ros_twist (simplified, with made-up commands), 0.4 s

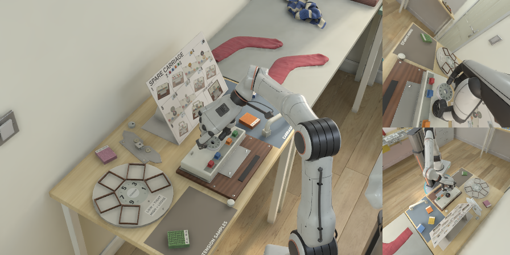R 417 -384 112, 18 -14 -97, 70 72 2, 33, tips 21 29 163, 22 104 163, 9 64 89, -14 61 79, -31 59 72. Base. Camera 277 847 1391, 12 -71 -70, -98 -19 1

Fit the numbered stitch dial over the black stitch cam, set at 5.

twist: {linear: {x: -0.001, y: -0.103, z: -0.017}, angular: {x: 0.34, y: 0.33, z: -0.06}}
gripper: {position: 0.018}
thumb: {thumb_x: 0.000, thumb_y: 0.000, thumb_z: 0.000}
index: {index_x: 0.000, index_y: 0.000, index_z: 0.000}
middle: {middle_x: 0.000, middle_y: 0.000, middle_z: 0.000}
ring: {ring_x: 0.000, ring_y: 0.000, ring_z: 0.000}
little: {little_x: 0.000, little_y: 0.000, little_z: 0.000}
cmd_vel: {linear: {x: 0.000, y: 0.000}, angular: {z: 0.000}}
